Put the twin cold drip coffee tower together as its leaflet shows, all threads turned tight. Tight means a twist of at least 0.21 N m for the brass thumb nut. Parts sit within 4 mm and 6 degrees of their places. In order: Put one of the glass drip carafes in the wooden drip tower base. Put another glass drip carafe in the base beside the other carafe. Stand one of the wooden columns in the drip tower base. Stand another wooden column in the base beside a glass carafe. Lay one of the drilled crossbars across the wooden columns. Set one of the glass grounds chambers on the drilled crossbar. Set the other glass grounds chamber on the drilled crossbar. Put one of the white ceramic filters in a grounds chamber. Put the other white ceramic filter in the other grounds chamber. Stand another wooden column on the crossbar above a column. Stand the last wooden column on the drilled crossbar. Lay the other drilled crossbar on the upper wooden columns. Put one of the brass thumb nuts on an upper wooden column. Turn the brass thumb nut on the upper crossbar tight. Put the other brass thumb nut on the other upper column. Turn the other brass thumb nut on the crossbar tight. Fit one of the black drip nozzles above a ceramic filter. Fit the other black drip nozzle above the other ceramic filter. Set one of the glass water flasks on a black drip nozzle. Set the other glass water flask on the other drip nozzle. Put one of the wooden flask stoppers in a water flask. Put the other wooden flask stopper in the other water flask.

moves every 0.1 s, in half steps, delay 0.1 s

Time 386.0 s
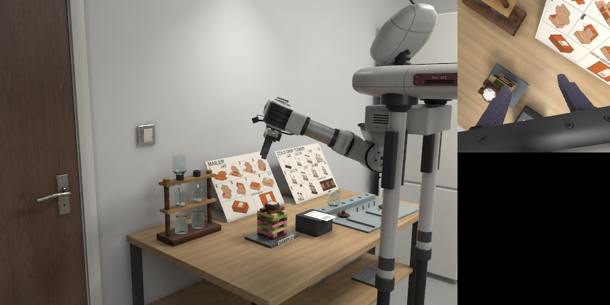C509 R539575702468595500501500600072e542521611

R602534541500500496500
R601534543500500494500
R601534543
R602532541501502496500e518520574
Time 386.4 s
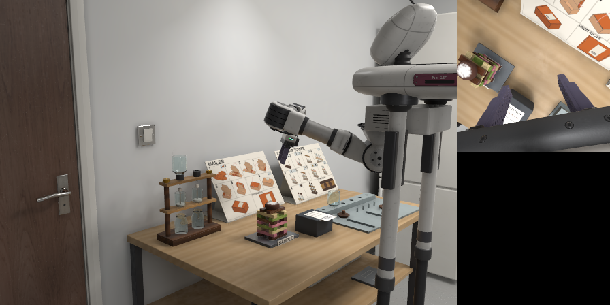C509 R561582711471596500501500600072e544523624

R602532541501502496500
R599536542500500496500
R599536542500500496500
R600538540500500496500
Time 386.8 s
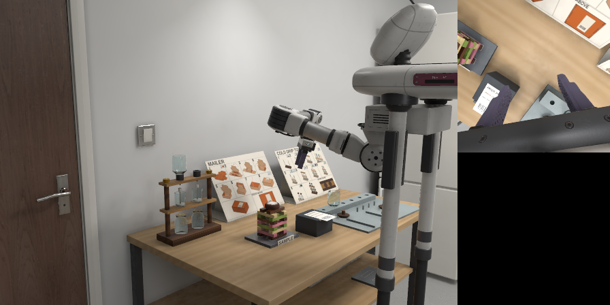C509 R582589720474596500501500600072e549527641

R598542540501500496500
R598544541501500496500
R596546541500500496500
R595552538500500496500
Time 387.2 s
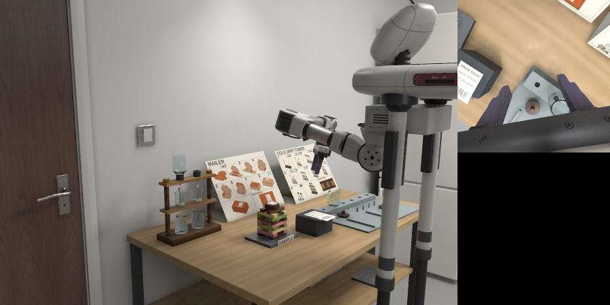C509 R603598729476597500501500600072e558532657

R591556537501500496500
R583562534501500496500
R572562531
R548554519
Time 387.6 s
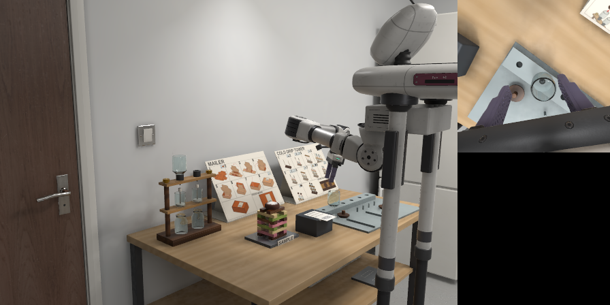C509 R621611737479598500501500600072e569539672

R524538510501502498500
R507520503
hold
hold
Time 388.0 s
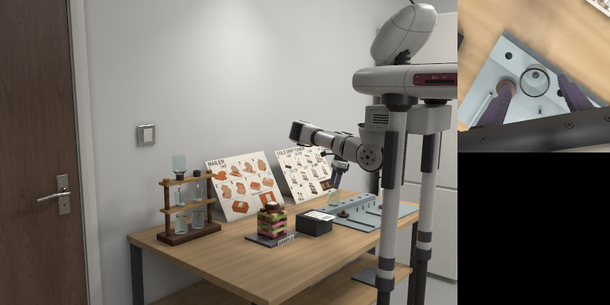C509 R626618739479598500502500600072e574544676

hold
R500508500
R500520500
R502536501
R502544501
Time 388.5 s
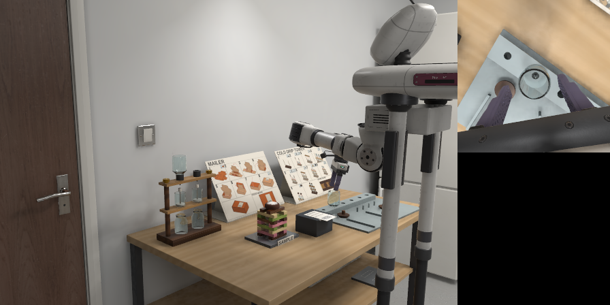C509 R626621739479598500502500600072e574545676

R501546498
R500542500500498500460
R500534500500498500460
R500522500500500500460
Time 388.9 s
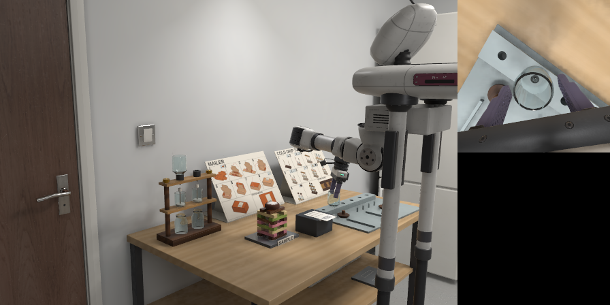C509 R626630739479598500501500600071e575550677

R498510499500500500460
R500504500500500500490
R500504500500500500490
R500504500500500500490
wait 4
R500490500
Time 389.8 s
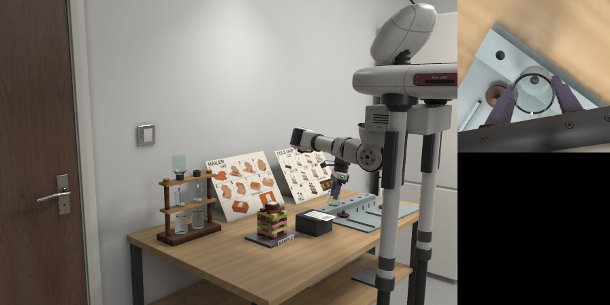C509 R626631739479598500501500600055e575551678

R500476500
R498464499
R494460498
R483452495
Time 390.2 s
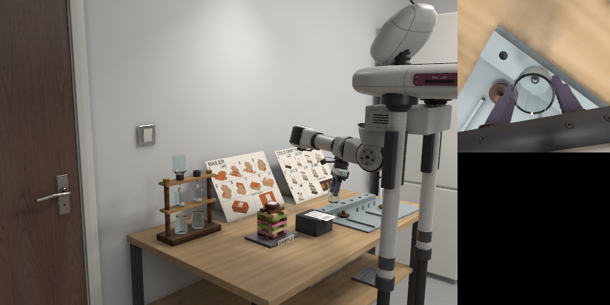C509 R626626739479598500501500600055e575549677

R464444492
R439436486
R419432480
R408436478
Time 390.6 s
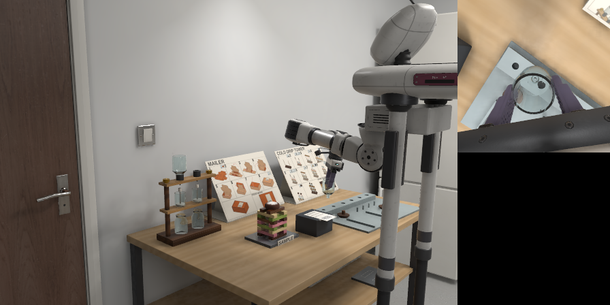C509 R617614737479598500501500600055e569542672

R402442476500500500500
R400446475
R398450474
R398452474e457482435
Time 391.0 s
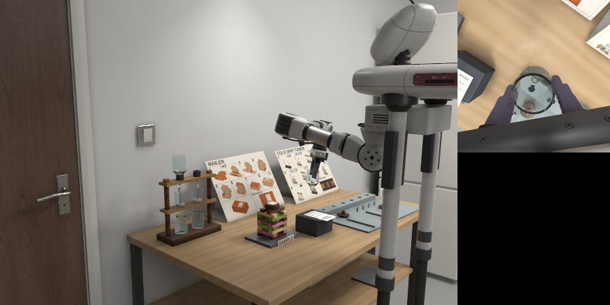C509 R596602731480598501501499600055e557535658

R398456474
R396458475
R394458474
R394460474
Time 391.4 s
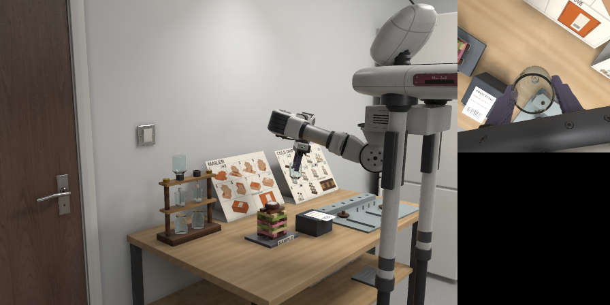C509 R574592725480598501501500600055e549531644

R396460475
R396460475
R394460474
R396458475
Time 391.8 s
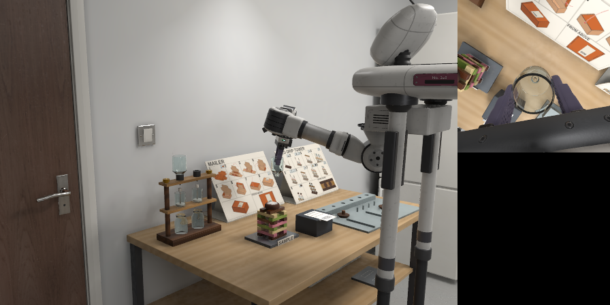C509 R552584719480598501501500600055e544528632

R396458475
R396458475
R396458475
R396456475
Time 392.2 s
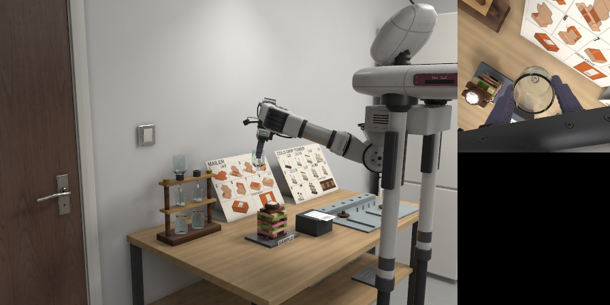C509 R530575714480598501501500600055e543526624

R396458475
R395460473
R396464469499500502500
R396468464
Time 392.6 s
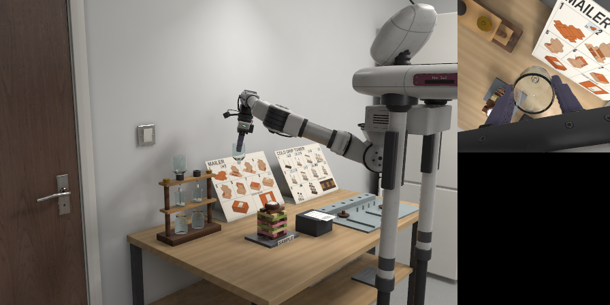C509 R508567707481598501501500600055e543525621

R396470463
R400476460
R409484459
R433494464
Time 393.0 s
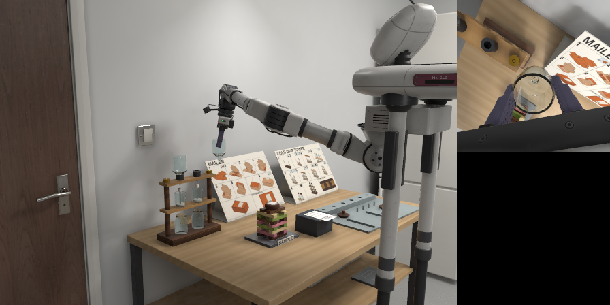C509 R487561699481598500501500600055e543525623

R461500474
R484502487
hold
R500500500
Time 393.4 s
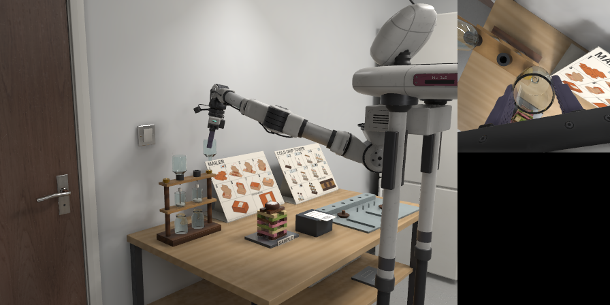C509 R479561694480598500501500600055e543526623

hold
R499500497
R491500490
R482502480
R469504464
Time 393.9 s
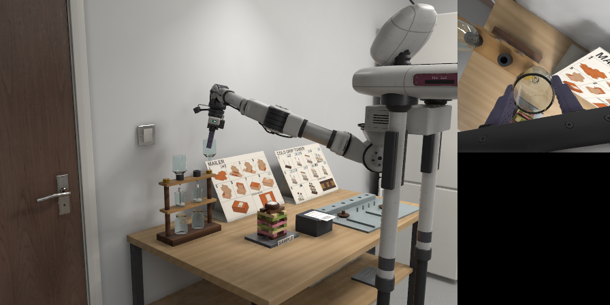C509 R478561693480598500501500600055e543526623

R459504451
R453506445
R455508445
R467518459
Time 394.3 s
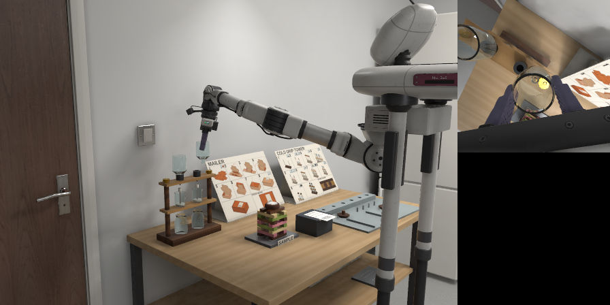C509 R471562684480598501501500600055e541527618

R480526475
R491524490
R497518497
R500514500
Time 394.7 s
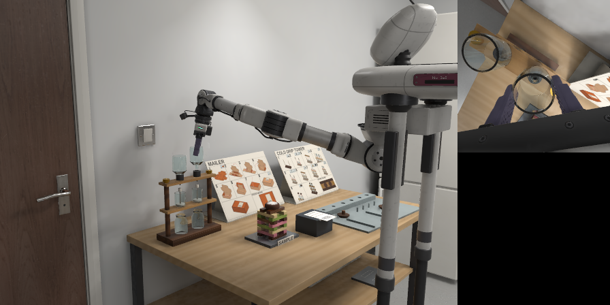C509 R466567678480598501501500600055e540529615

R500514500
R500516500
R500520500
R500518500
